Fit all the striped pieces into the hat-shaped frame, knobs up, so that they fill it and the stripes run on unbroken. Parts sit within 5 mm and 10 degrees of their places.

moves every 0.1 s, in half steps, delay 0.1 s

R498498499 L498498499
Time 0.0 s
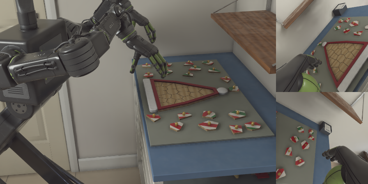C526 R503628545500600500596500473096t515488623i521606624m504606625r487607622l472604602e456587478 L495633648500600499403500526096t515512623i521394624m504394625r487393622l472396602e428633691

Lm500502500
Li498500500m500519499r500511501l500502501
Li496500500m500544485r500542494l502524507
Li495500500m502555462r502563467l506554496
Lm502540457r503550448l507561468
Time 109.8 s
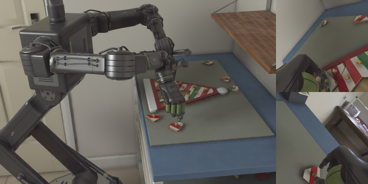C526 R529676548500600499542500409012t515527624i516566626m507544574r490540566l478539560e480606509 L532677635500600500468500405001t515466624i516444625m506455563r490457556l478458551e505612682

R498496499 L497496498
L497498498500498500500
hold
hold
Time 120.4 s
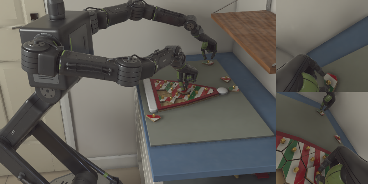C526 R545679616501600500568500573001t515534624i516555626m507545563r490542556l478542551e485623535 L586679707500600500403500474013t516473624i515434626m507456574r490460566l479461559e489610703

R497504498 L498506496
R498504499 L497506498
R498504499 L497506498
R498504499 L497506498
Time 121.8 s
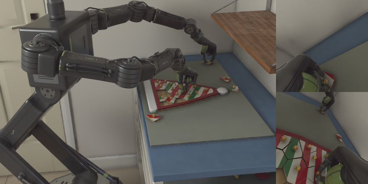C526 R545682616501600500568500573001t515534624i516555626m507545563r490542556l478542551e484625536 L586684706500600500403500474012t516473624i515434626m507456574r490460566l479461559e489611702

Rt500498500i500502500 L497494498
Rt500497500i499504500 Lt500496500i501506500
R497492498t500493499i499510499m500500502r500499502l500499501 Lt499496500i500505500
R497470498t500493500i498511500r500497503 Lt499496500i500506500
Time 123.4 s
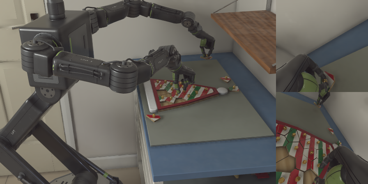C526 R539672598501600500572499569012t515528624i515566626m507543574r490540566l478539559e481619514 L583673702500600500404500472001t515465624i516444626m507456566r490460559l479460553e484606707

R483494446 L427496388499486502500
R483496446500504500500 L423498386500486500500m500499498r499499499l500499499
R483498446502504501500 L424498385500486500500
R483498446500504500500 L424498385499486502500
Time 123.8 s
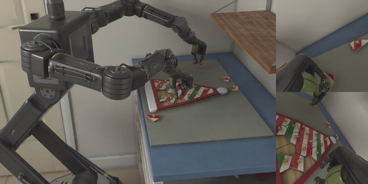C526 R535672585501600500575499567012t515528624i515566626m507543574r490540566l479539559e477619503 L567673677500600500407500462001t515465624i516444626m507456564r490459557l479459552e480606710

R483498446500506500500e477490459 L424500385501486503500r500498499e537490472
R481496448 L423500386501486503500e549488460
R481496448499504502500 L424498385501488503500e558490447
R481498445499504502500 L424500385501488503500
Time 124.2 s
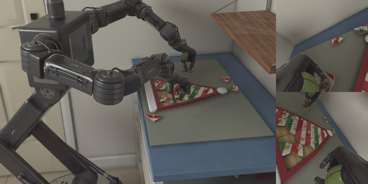C526 R532672573501600500577499564012t515528624i515566626m507543574r490540566l479539559e471618493 L551673653501600500412501453001t515465624i516444626m507455563r490457556l478458551e487604704

R481498445500506500500 L422498385501486503500
R483494446 L423496384499486502500
R481498448500504500500 L427500388499486502500e569502397
R483498446500504500500 L434500400499488502500e558504392
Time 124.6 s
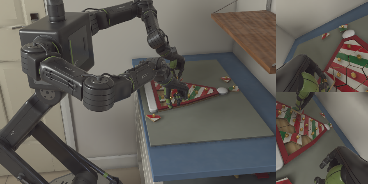C526 R528672562501600500579499561012t515528624i515566626m507543574r490540566l479539559e465618485 L535673629501600500417501444001t515465624i516444626m507455563r490457556l478458551e501604688

R483498449500504500500 L445502419499490502500e542508406
R483500456499504502500 L461510446501494503500
R488494464500504500500 L477512469499496502500t503486496
R492498476 L490524489
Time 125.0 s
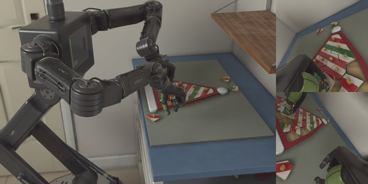C526 R525672551501600500581500559012t515528624i515566626m507543574r490540566l479539559e457617478 L523674612500600500421500438001t515465624i516444626m507455563r490457556l478458551e511606670

R494498487 L498524499
R498498496 L499514502
hold
hold
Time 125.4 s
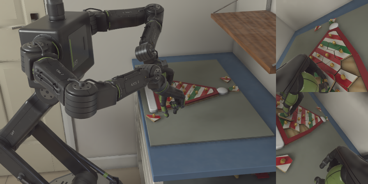C526 R524672547501600500581499558012t515528624i515566626m507543574r490540566l479539559e454617475 L522678610499600500422499438001t516465624i516444626m507455563r490457556l478458551e512609667

hold
hold
hold
R499498502 L501498503
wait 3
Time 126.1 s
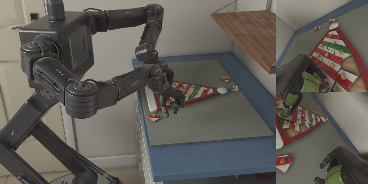C526 R524672547501600500581499558012t515528624i515566626m507543574r490540566l479539559e455617475 L522678611499600500422499438001t516465624i516444626m507455563r490457556l478458551e511608668

hold
L497502501501498498500
L496504502501496498500
L497506501
L499506502
L499506502
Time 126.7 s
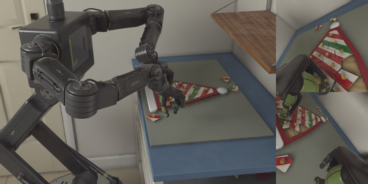C526 R524672547501600500581499558012t515528624i515566626m507543574r490540566l479539559e455617475 L522679611500600500423500436001t516465624i516444626m507455563r490457556l478458551e512609667

L499504502
L497504501
L497504501
L498502499
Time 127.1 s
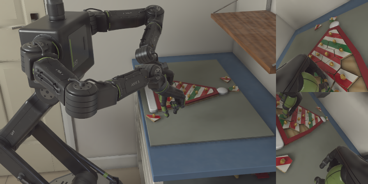C526 R524672547501600500581499558012t515528624i515566626m507543574r490540566l479539559e455617475 L522681611500600500423500436001t516465624i516444626m507455563r490457556l478458551e512610667

L498500499
hold
hold
L499500502t503488496i502512496
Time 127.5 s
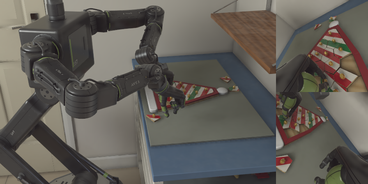C526 R524672547501600500581499558012t515528624i515566626m507543574r490540566l479539559e455617475 L522681611500600500423500436001t516465624i516444626m507455563r490457556l478458551e512611667

Lt501495499i501505499
Lt500501500i500499500
L499496502t499503500i499497500
L499478502t500504500i499495500
L500458500t500507499i499491499m500501504r500502503l500500502
